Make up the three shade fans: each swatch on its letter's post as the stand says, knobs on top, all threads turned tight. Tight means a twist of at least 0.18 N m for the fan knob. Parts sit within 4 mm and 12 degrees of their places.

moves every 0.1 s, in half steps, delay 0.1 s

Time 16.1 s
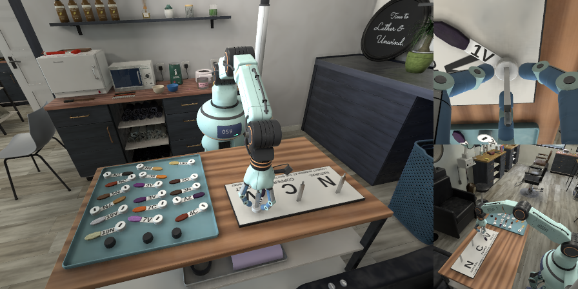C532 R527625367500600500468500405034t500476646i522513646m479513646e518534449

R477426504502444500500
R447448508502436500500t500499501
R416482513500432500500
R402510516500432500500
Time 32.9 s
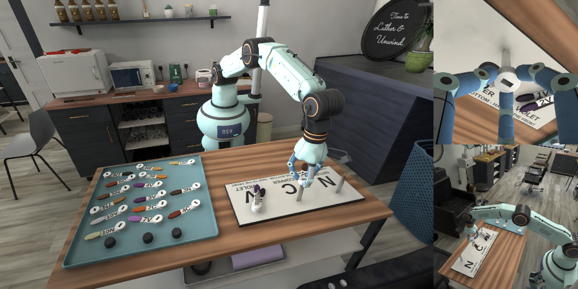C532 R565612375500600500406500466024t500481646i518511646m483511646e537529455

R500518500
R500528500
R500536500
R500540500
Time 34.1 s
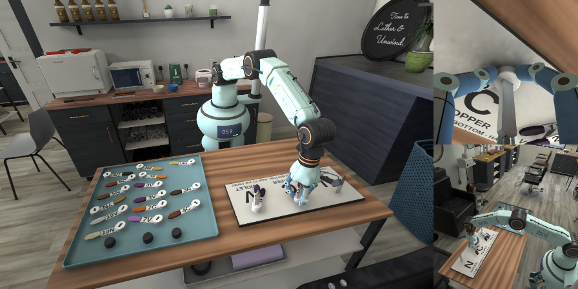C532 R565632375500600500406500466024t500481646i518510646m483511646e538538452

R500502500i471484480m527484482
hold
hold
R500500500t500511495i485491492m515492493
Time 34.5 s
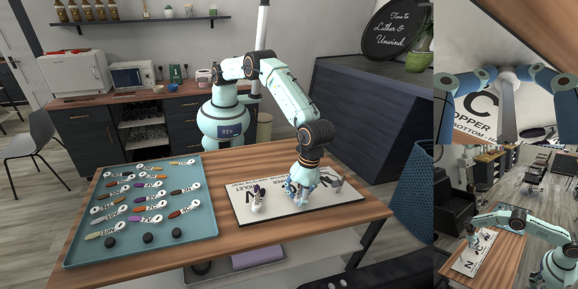C532 R565633375500600500406500466024t500481646i518511646m482510646e538538452

Rt500501500i500499500m501500500
R500498500t500498500i502501500m498501500
R500496500t500496500i503502500m497502500
R500482500t500491500i506504500m493504500
R500462500500496500500t500491500i507504500m493504500
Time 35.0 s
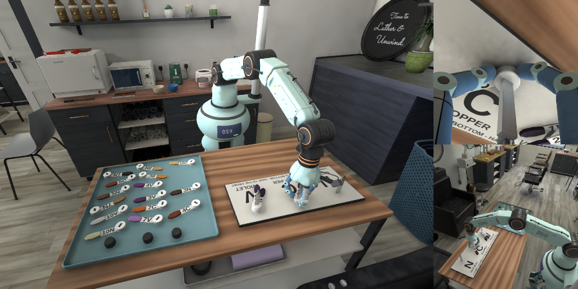C532 R565632375500600500406500466031t500477646i521512647m480512646e538538452

R500442500500484500500t500494500i505502500m495502500
R498428500500470500500i502501500m498501500
R488418501502458500500
R474412499502450500500
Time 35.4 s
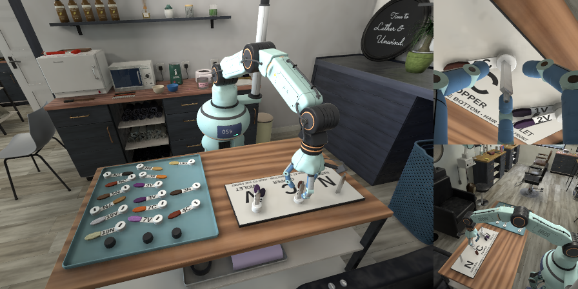C532 R565619375500600500412500452044t500470646i526515647m474515646e537532454

R446430498500448500500
R418456497500446500500
R400480497500444500500
R396494497500446502500
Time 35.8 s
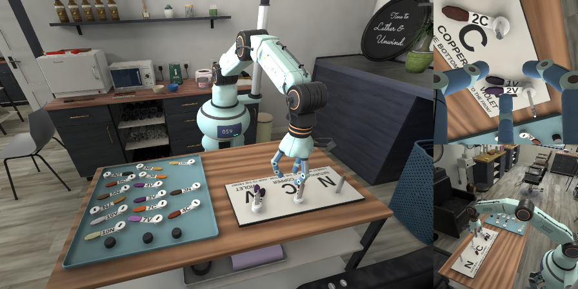C532 R551606375501600500438500422044t500470646i526515647m474515646e531522456

R394500499500446502500
R396500499500444500500
R396500497500444500500
R396502497500446502500
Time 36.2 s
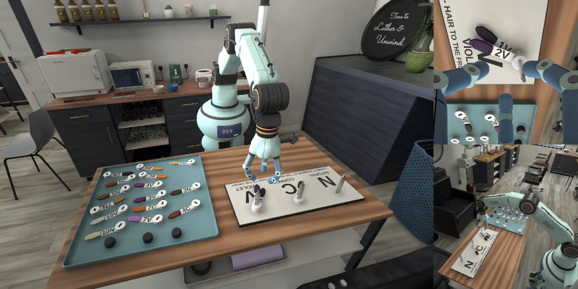C532 R528605375501600500475500403044t500470646i526515647m474515646e520516457

R396508497500444502500
R398514497500444502500
R401526499502446502500
R406536498500446500500
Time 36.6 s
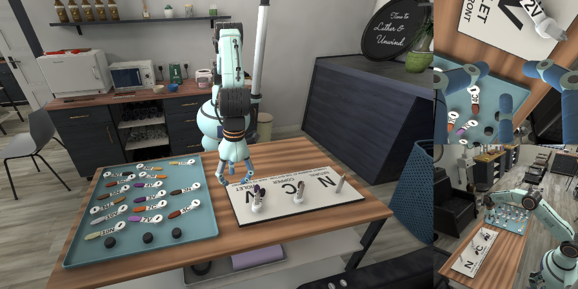C532 R506608375500600500516500401044t500470646i526515647m474515646e509516457

R410550498500444500500
R414558499500446502500
R422560498500448502500
R432556499500452500500
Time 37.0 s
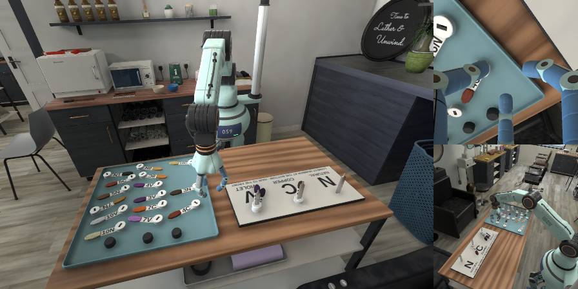C532 R486619375500600500554500416044t500470646i526515647m474515646e500522454

R446546500500462500500
R460532500498472502500
R480516498
R496504500500496500500
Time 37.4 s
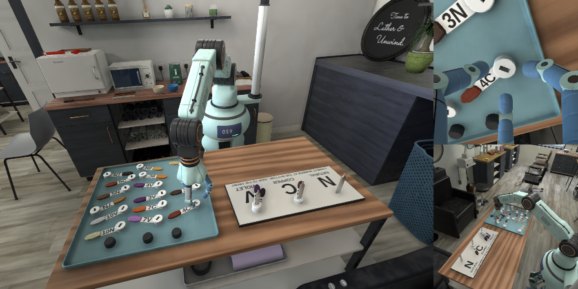C532 R476628375500600500574500432044t500470646i526515647m474515646e493528452

hold
hold
R502510502
R502520504
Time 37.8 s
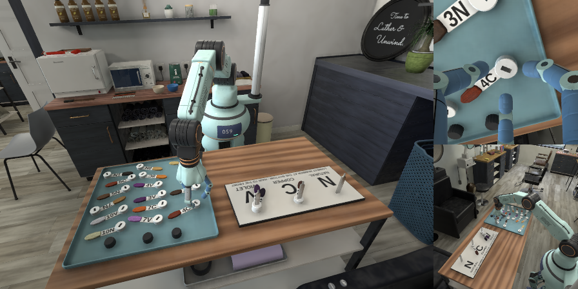C532 R476628374500600500574500433044t500470646i526515647m474515646e493529452

R502526502
R500524500
R500518500
R500512500
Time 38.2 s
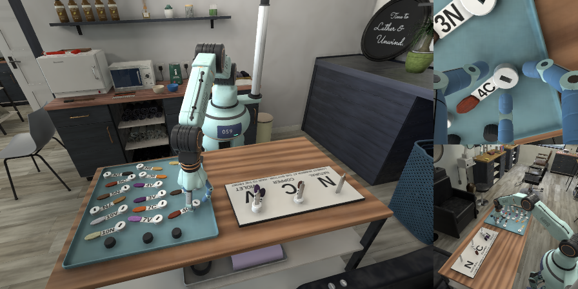C532 R476633375500600500574500433044t500470646i526515647m474515646e492531451

hold
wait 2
Rt500504500i496497500m504498500
hold
Rt500504500i496497500m504498500
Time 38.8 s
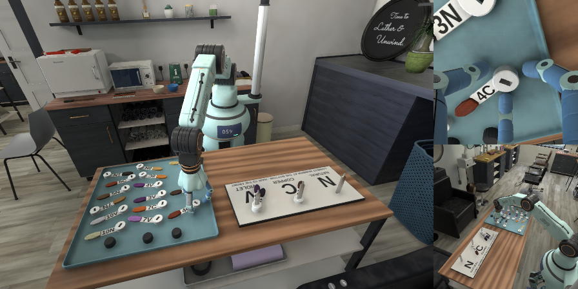C532 R476634375500600500574500433043t500471646i526515647m475515646e492532450

Rt500504500i495498500m504498500
Rt500504500i495498500m504498500
Rt500504500i495498500m504498500
Rt500504500i495497500m504497500
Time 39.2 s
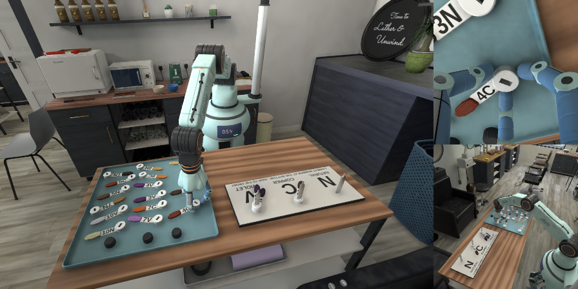C532 R476634375500600500574500433031t500476646i520512647m480512646e492532450

Rt500499500i499499500m500499500
Rt500508497i489493494m511494495
Rt500517492i478487487m521488488
Rt500524488i472484480m528484481
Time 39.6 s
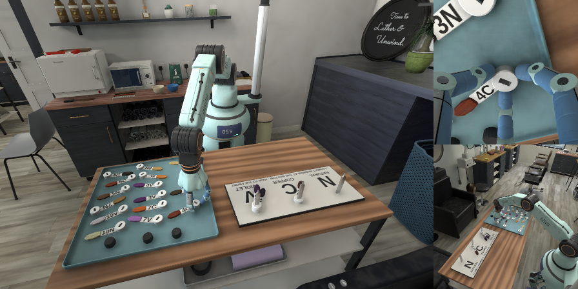C532 R476634375500600500574500433027t500477646i518510647m481511647e492532450

Rt500522488i473485481
R500490500
R500470500i474485482
R506454499500506500500t500521489
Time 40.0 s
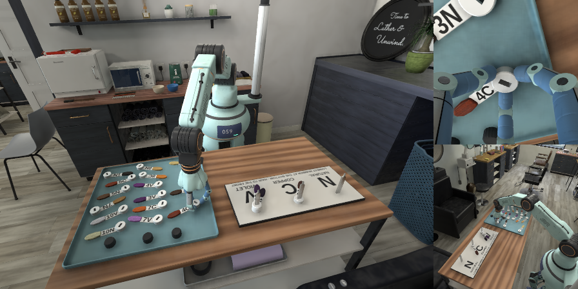C532 R476634375500600500574500433024t500480646i516510646m482510646e492531451

R514446500500514500500
R530448501500528500500
R548448501500542500500
R566450501502556500500
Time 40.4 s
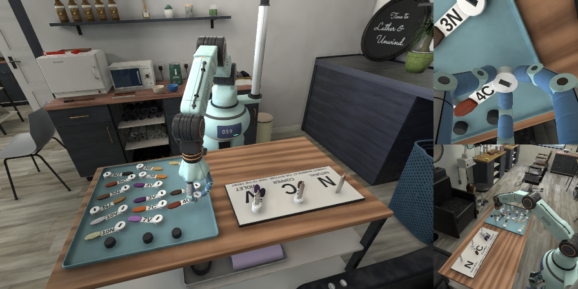C532 R479623375500600500566500425024t500480646i516510646m482510646e495525453

R582452501502566500500
R592452502500570500500
R594452502500572500500
R596454502500574498500
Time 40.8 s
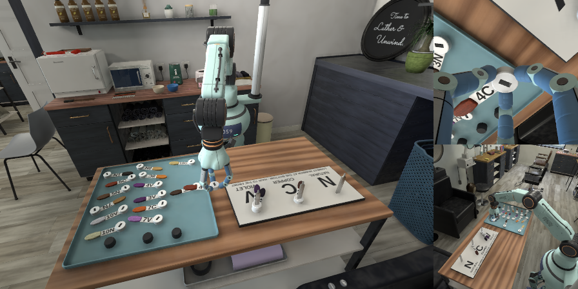C532 R496612375500600500526500403024t500480646i516510646m482510646e503518456

R595460500500572498500
R597466500500574500500
R602472501500574500500
R604478501500574498500
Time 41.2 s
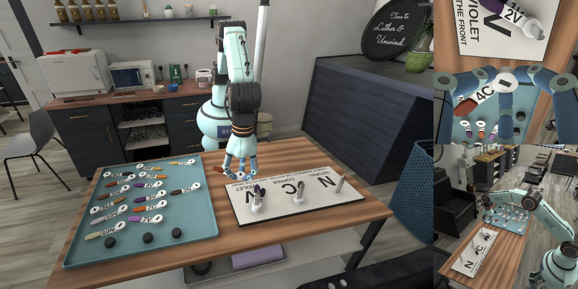C532 R517603375500600500471500404024t500480646i516510646m482510646e513515458

R606488503500574498500
R606494501500574500500
R604498501500574500500
R600500501500570498500
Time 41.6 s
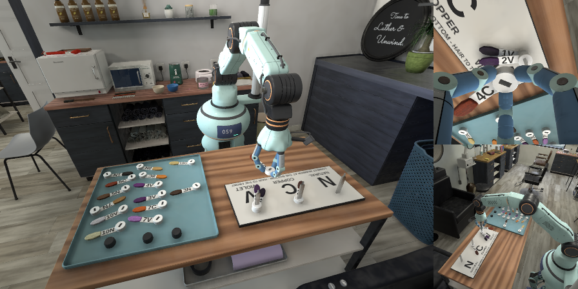C532 R540600375499600500425500434024t500480646i516510646m482510646e524517458

R592500502500564498500
R576502502500554500500
R558502500500542500500
R538500500500528498500
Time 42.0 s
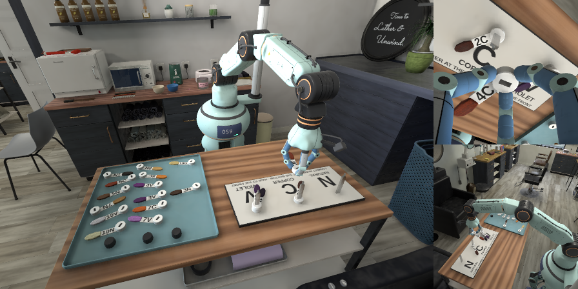C532 R560600375499600500403500476024t500480646i516510646m482510646e534523457

hold
hold
hold
hold
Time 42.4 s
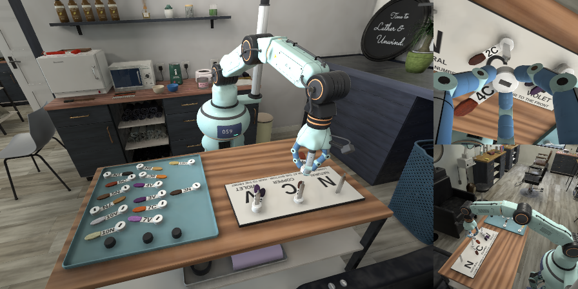C532 R565600375500600501401500488024t500480646i516510646m482510646e536526456

R500516498500498500500
R502530496500496500500
R500536498
R500534500
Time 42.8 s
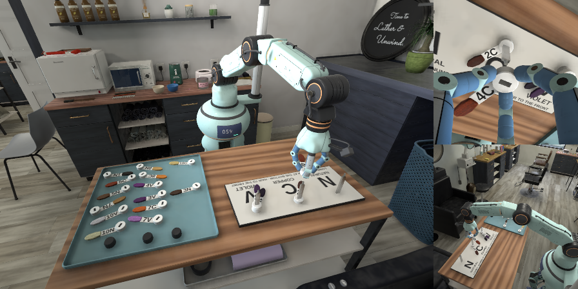C532 R565603375500600501401500487024t500480646i516510646m482510646e536527456

R500528500
R500520500
R500514500
R500514500
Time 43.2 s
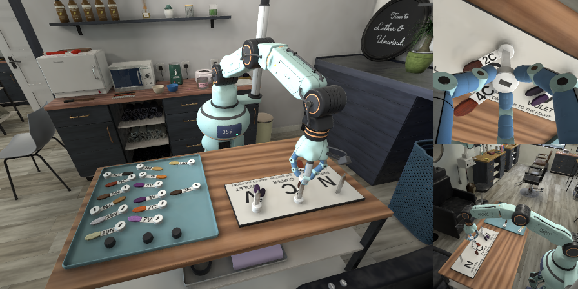C532 R565609375500600501401500486024t500480646i516510646m482510646e537529455

R500514500
R500514500i474486483m528485482
R500514500
R500518500
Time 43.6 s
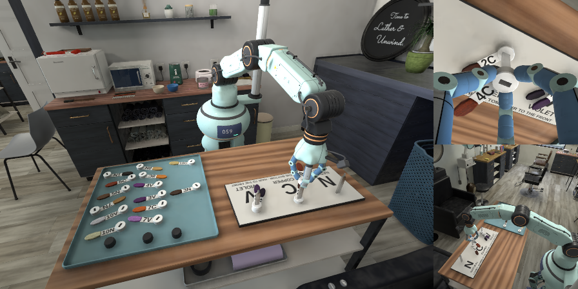C532 R565612375500600501401500486024t500480646i516510646m482510646e537530454

R500528500
R500538500
R500542500
R500544500
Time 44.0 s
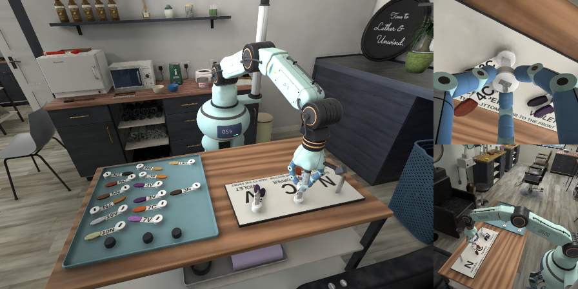C532 R565618375500600501401500486024t500480645i516510646m482511646e537533454

R500544500
R500540500
R500528500
R500514500498500500500
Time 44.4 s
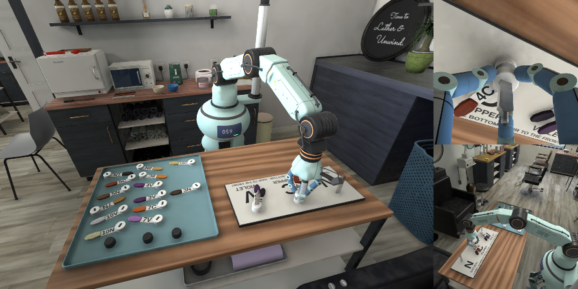C532 R565628375500600501401500486024t500480645i516510646m482511646e538537452

hold
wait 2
Rt500516492i480489488m522488487
R500498500t500506498i493496497m508496497
Rt500499500i501500500m499500500
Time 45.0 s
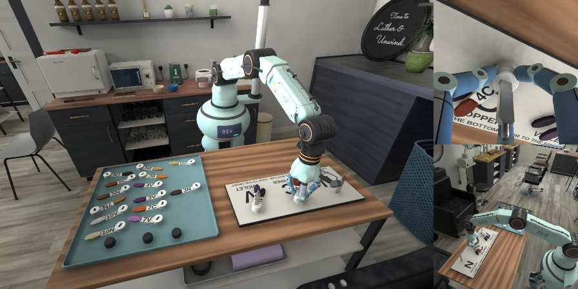C532 R565629375500600500401500486024t500480646i517510646m482511646e538537452

R500496500t500497500i502501500m497501500
R500480500t500495500i504502500m496502500
R500460500500498500500t500494500i506504500m495503500
R500434500500494500500i506503500
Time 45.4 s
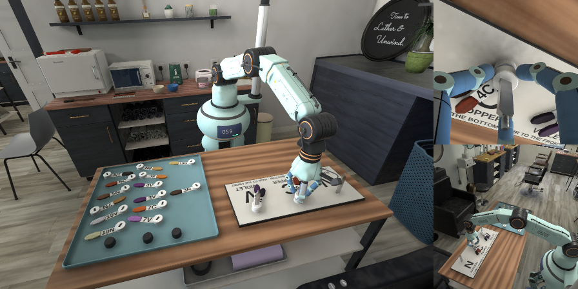C532 R565626375500600500401500486032t500475646i520512646m479512646e538536452

R494420501502490500500i504502500
R469418505500488500500
R442428512500486500500
R417454519500484500500
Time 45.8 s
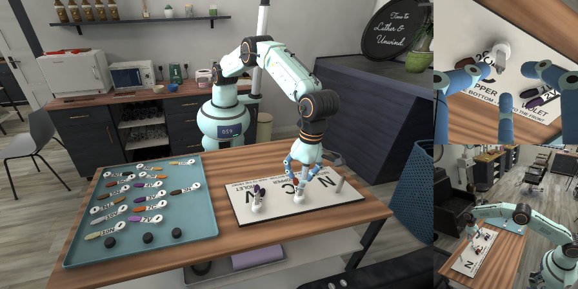C532 R561610376500600499402500479041t500472646i525514646m475514646e535527455

R401482523502484502500
R395498523502484502500
R395504523500484500500
R395508523500486500500
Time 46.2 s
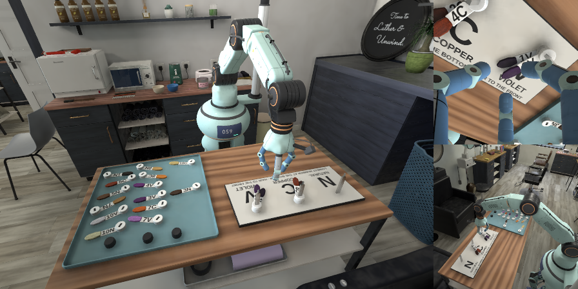C532 R539606381500600500406500467041t500472646i525514646m475515646e525514460

R397510523502486500500
R397514523502484502500
R397516523500484502500
R397518523500484500500
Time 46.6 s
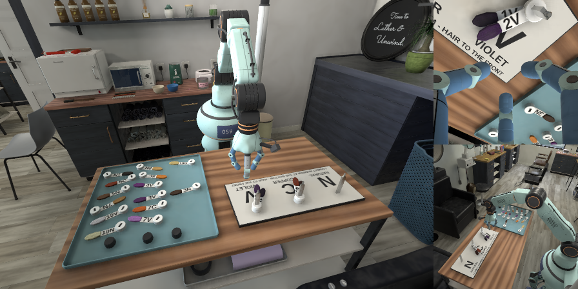C532 R517608386500600500410500456041t500472646i525514646m475515646e514507463

R397518523500486500500
R397516521500486502500
R395518523500484502500
R395518523500484500500
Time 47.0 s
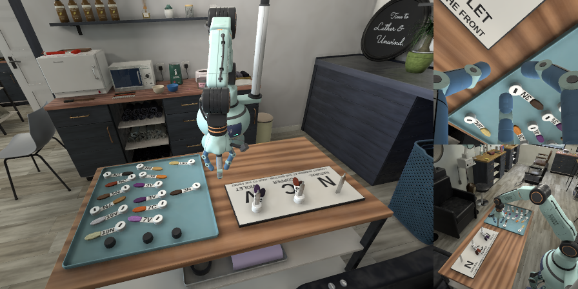C532 R494612391500600500416500446041t500472646i525514646m475515646e504505465

R399518523502486500500
R395520523502486502500
R397518521500484502500
R397518523500484502500
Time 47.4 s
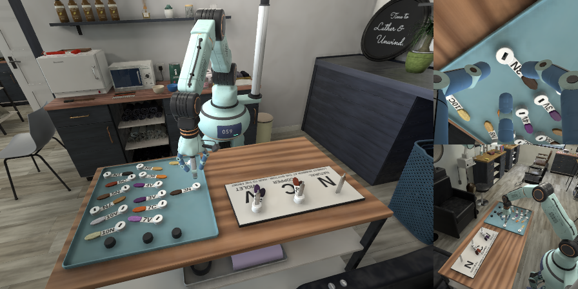C532 R472616397500600500423501437041t500472646i525514646m475515646e494505466

R397518523500484500500
R395518523500484500500
R397518523500486502500
R399518523500486502500
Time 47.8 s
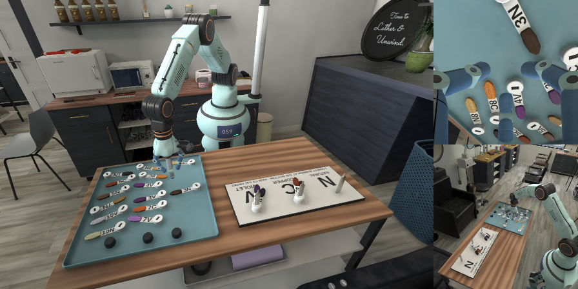C532 R449620402501600500431501428041t500472646i525514646m475515646e482509467

R397518523500484502500
R397518523500484500500
R397518523500486500500
R399518521500486502500
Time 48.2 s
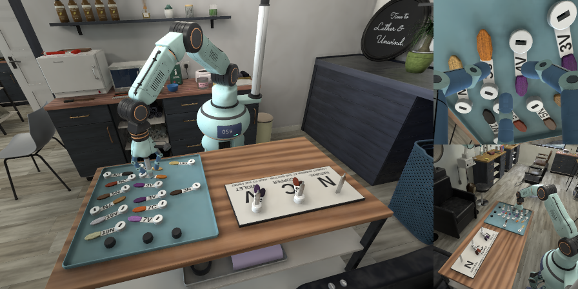C532 R426624407501600500440501420041t500472646i525514646m475515646e470515468

R407516520500486502500
R426514516500488502500
R449510511500492502500
R475504505
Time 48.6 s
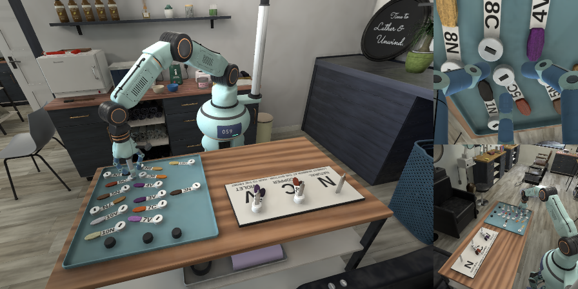C532 R408627412500600500448500415041t500472646i525514646m475515646e459522469

R494500501
hold
hold
R500510500500508500500t500501500i497498499m503498499
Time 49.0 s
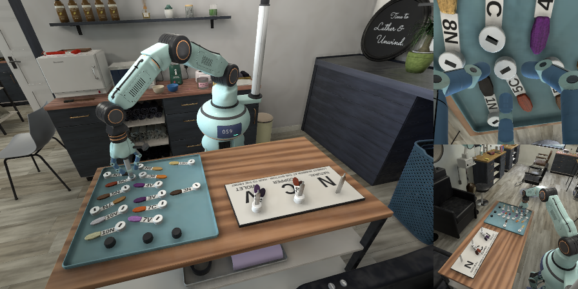C532 R407628412500600500448500414041t500472646i525514646m475515646e457524469

R500520500500514500500t500509497i488493495m512493495
R500524500500512500500t500503499i495497498m505497498
R500522500t500511496i487492494m514492494
R500518500t500496502i506504503m494503503
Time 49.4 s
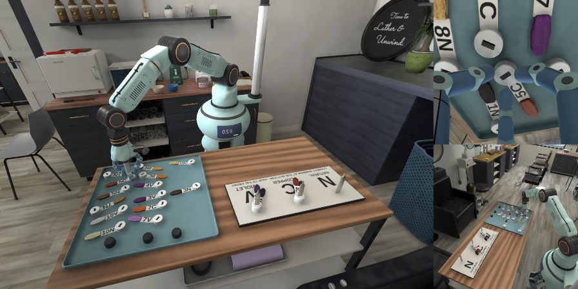C532 R406632412500600500442500418026t500477644i517510643m483510644e457526469

R500512500
Rt500493504i510506505m490506505
R500506500t500495502i505503502m495503502
Rt500499500m499501500
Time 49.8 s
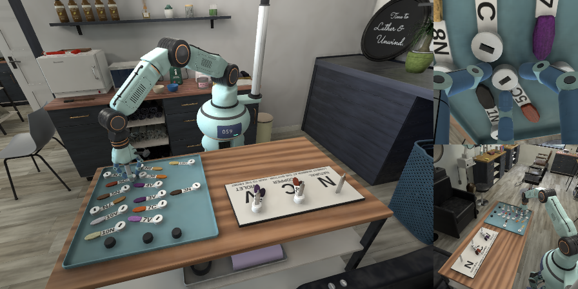C532 R406634412500600500442500419037t500473647i523513647m477513647e456527468

Ri499500500
Rt500506500i495497500m504498500
Rt500505500
Rt500505500i495497500m504498500
Rt500501500i495497500m504497500
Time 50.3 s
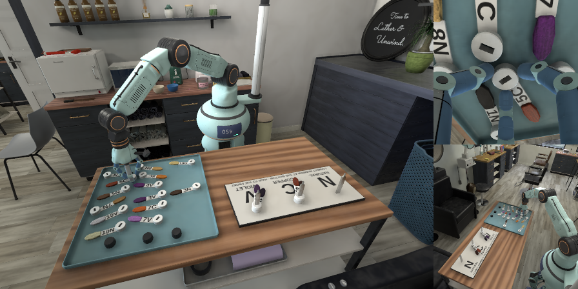C532 R406634412500600500442500418031t500477647i520512647m480512647e456527468

R500500500i499499500m504497500
Rm504497500
Rt500506498i492495497m505497498
Rt500515494i481489490m515492492
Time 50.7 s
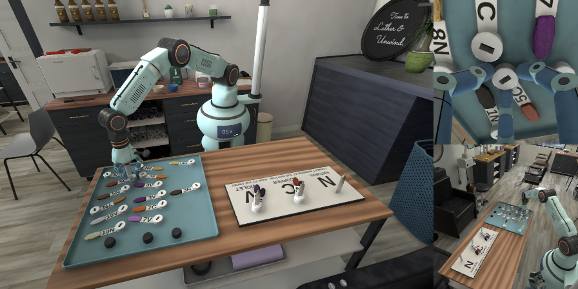C532 R406634412500600500442500418028t500476647i520511647m482510647e456527468

R500498500t500519491i476487486m519489488
R500480500i478487487m519489488
R502458500
R519448496500506500500
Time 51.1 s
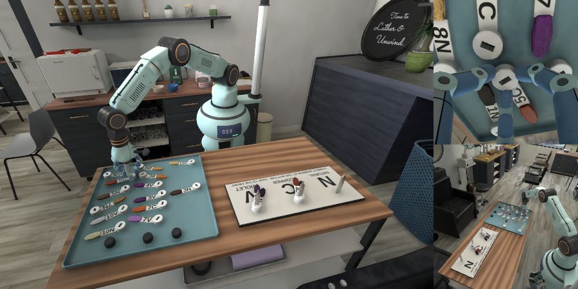C532 R407631412500600500442500418025t500479646i517511647m483509646e457526469

R539446492500514500500
R568456485500524500500
R591468480500532498500
R603478477500536498500
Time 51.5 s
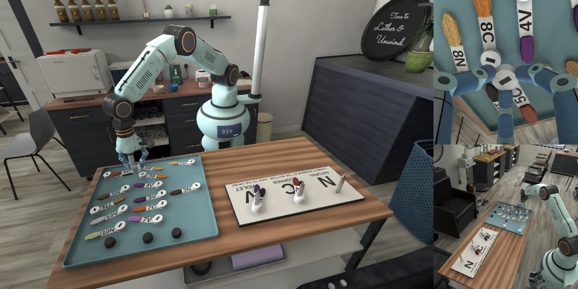C532 R417621410500600500432500427025t500479646i517511647m483509646e463517470

R607482475500538500500
R607484475500536500500t500519491i477484485m522488487
R607484477500536498500t500521489i475483482m524487484
R607486477500538498500t500523488i472481480m527485482
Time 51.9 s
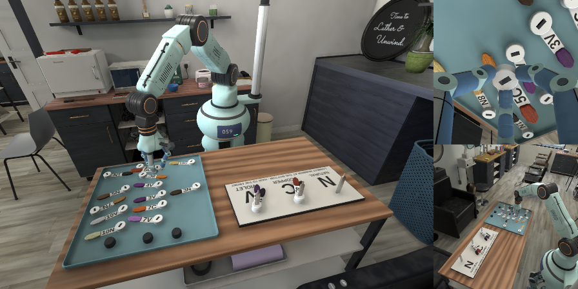C532 R440617404500600500415500448024t500479646i517511647m483510646e476509469

R607486475500538498500
R605486477500536500500
R607484477500536500500t500521489i475483483m524487484
R607484477500538498500t500523488i473482481m526485482
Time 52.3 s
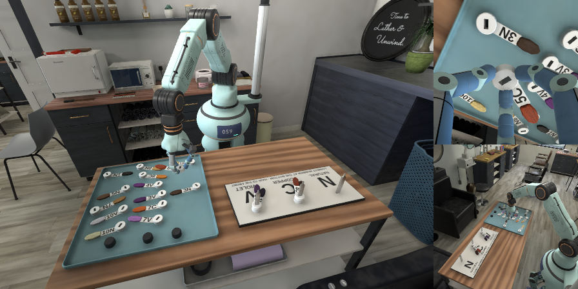C532 R464614399499600500403499474024t500479646i517510646m484510646e487505468

R603486477500536498500
R605486475500536498500t500521490i475483483m524487485
R605484477500536498500t500523488i473481480m526485482
R607484477500538500500
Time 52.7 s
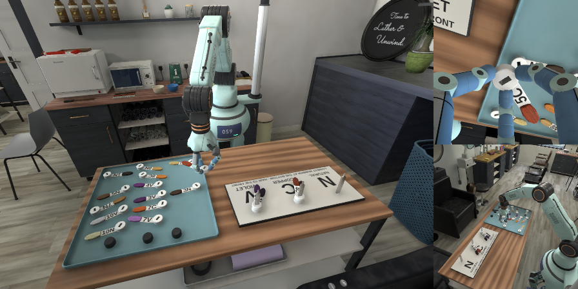C532 R487611394500600500400500501024t500479646i517510646m484510646e498503467

R605484477500538500500t500521490i475483483m523487485
R605486477500536498500t500522489i474482482m525486484
R607486475500536498500t500520490i476484484m522487486
R607486475500538500500t500519491i478484486m520488487
